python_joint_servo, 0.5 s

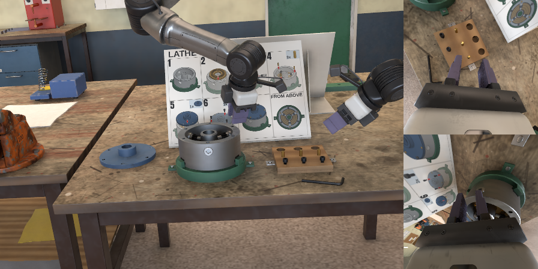R joints 65 19 -105 99 -103 92 -50, 356 -77 127, -28 -31 -91, 64 65 -42, 22. L joints 44 59 -96 116 -87 26 -64, 298 162 112, -7 -74 -67, -100 9 0, 36. Torso joints 519. Base. Camera 1381 438 499, -80 -49 -34, -50 86 -7
right.servo_j([1.138, 0.333, -1.841, 1.736, -1.790, 1.602, -0.866])
right.gripper.move(0.022)
left.servo_j([0.773, 1.036, -1.679, 2.017, -1.510, 0.452, -1.115])
left.gripper.move(0.036)
torso.move(0.519)
base.move(0.000, 0.000, 0.000)

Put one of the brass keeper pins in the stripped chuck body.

right.servo_j([1.070, 0.714, -1.664, 1.877, -1.997, 1.173, -0.626])
right.gripper.move(0.076)
left.servo_j([0.768, 0.857, -1.697, 2.037, -2.189, 0.707, -0.428])
